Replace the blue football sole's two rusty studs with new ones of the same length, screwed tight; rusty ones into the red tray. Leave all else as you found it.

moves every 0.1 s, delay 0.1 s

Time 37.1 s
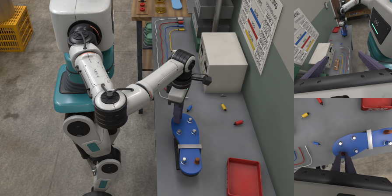C543 R529718449500600499475500403014e478649395 L507651574524566429403512478128e463666659

R500500500500445500500
R500500500500445500500
R500500500500444500500e501498500
R500500500499444500500 Le502501499
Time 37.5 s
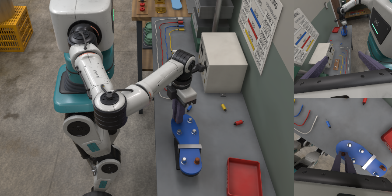C543 R529717449500600500555500417014e477649394 L508651574524566429403512478128e463666659

R500500500499444500500
R500500500500444500500e501499500
R500500500500445500500
R500500500500445500500
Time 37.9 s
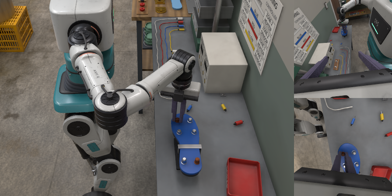C543 R530717449500600500599500486014e478649395 L508651574524566429403511478128e463666659

R500500500500444500500
R500500500500444500500
R500500500500445500500
R500500500499445500500e501497500 Le500500501
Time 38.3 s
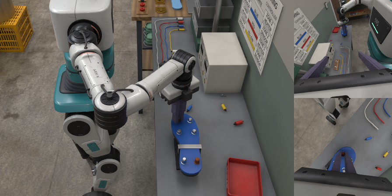C543 R530717449500600500577500564014e477649395 L508651574524566429403512478128e463666659

R500500500500444500500
R500500500500444500500
R500500500500445500500
R500500500499445500500
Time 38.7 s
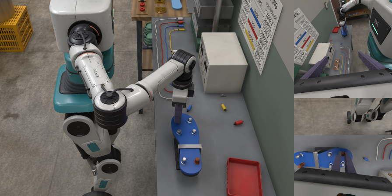C543 R530717449500600500504500600014e477649395 L508650574524566429403512478128e463665659

R500500500500448500511
R500500500500467500500
hold
hold
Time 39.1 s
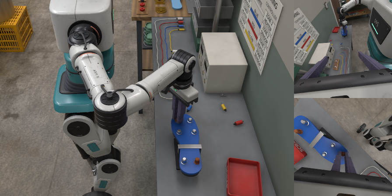C543 R530717449500600500439500579020e478649395 L507651574524566429403512478128e463666659

hold
R500500500500500500500
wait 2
R500500500500523500500
R500500500500547500500e500498501
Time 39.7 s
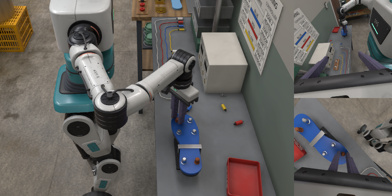C543 R530717449500600500441500581025e478649395 L507651574524566429403512478128e463666659

R500500500500555500500
R500500500500555500500
R500501500500555500500
R500500500500555500500
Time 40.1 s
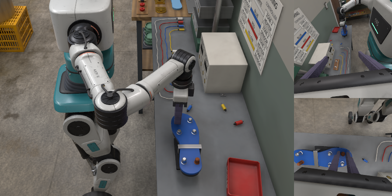C543 R530717449500600500519500598025e478649395 L508651574524566429403512478128e463665659

R500500500500555500500e499497500 Le501500500
R500500500500556500500
R500500500500556499500
R500500500500555500500
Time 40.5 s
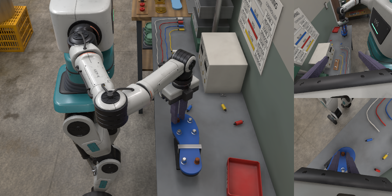C543 R530717449500600499586500551025e478649395 L507651574524566429403512478128e463665659

R500500500501555500500
R500500500500555500500
R500500500500555500500
R500500500500555499500e499498500
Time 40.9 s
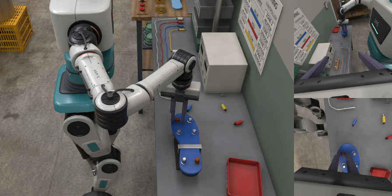C543 R530718449500600500596500471025e478649395 L507651574524566429403512478128e463665659

R500500500500556499500 Le502502499
R500500500500556500500
R500500500500555500500e500499500
R500500500500555500500
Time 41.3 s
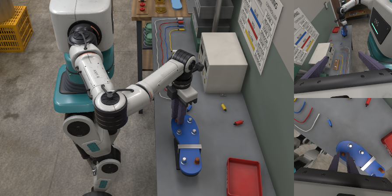C543 R530718449500600500543500410025e478649395 L508651574524566429403512478128e463666659

R500500500500555500500
R500500500500555500500
R500500500500555499500
R500500500500555499500e499497500 Le501500500
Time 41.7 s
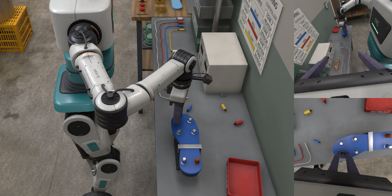C543 R530717449500600500462500407025e478649395 L508651574524566429403512478128e463666659

R500500500500556500500
R500499500500556500500
R500500500500555500500
R500500500500555500500
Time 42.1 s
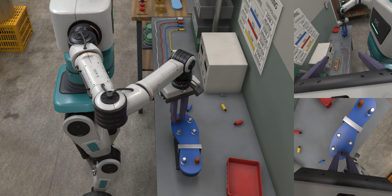C543 R530717449500600500406500466025e478649395 L508651574524566429403511478128e463666659

R500500500500555500500
R500500500500551500500
R500500500500532500500
R500501500500512500500
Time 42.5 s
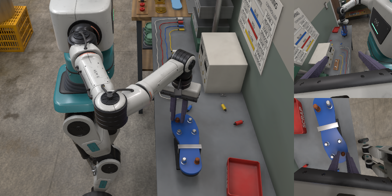C543 R530717449500600500409500541025e478649395 L508651574524566429403512478128e463666659

hold
R500500500500500500475
hold
hold
hold
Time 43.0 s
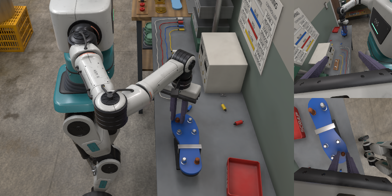C543 R530718449500600500411501545025e478649395 L508651574524566429403512478128e463666659

hold
hold
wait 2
R500500500500478500500e500497500
R500500500500456500500
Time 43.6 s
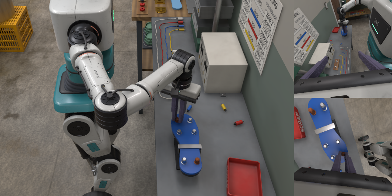C543 R530717449500600500409500541014e478649395 L507651574524566429403511478128e463666659

R500500500500449500500
R500500500500448500500
R500500500500448500500
R500500500500448500500
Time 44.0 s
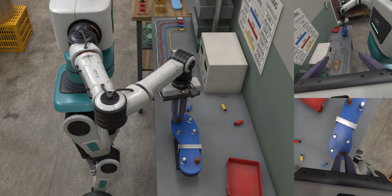C543 R530717449500600500406500466014e477649395 L508651574524566429403512478128e463665659

R500500500500448500500
R500500500499448500500e501497500 Le500500501
R500499500499448500500 Le502502500
R500499500500448501500
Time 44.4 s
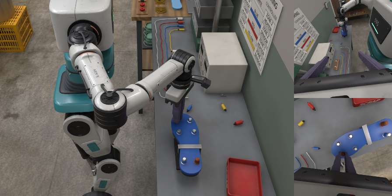C543 R529717449501600500457500410014e477649395 L507651574524566429403512478128e463665659

R500499500500449501500
R500499500500449500500
R500500500500448500500
R500500500500451500500
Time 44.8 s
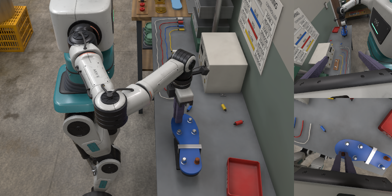C543 R530717449500600500533500405014e478649395 L507651574524566429403512478128e463666659

R500499500500470500500
R500497500500490500500
hold
R500499500500500500500
